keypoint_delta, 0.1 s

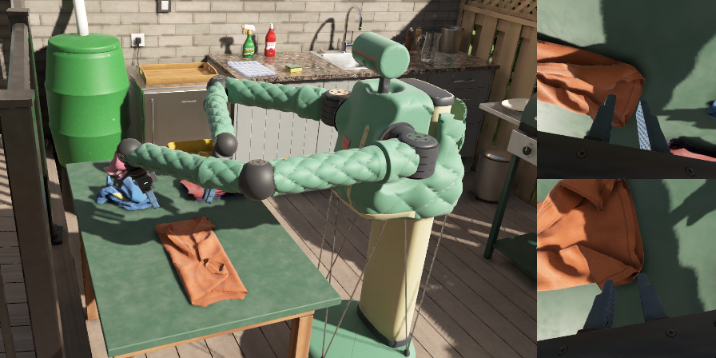R -160 959 1787, -27 93 -24, -41 12 91, 28. L -337 947 1705, 35 94 5, -41 11 90, 28. Base. Camera 1856, 3 44 90, 100 -7 0

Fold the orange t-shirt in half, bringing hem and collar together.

R522489473495504514495498514 L506483462496498514496504513 B500500500
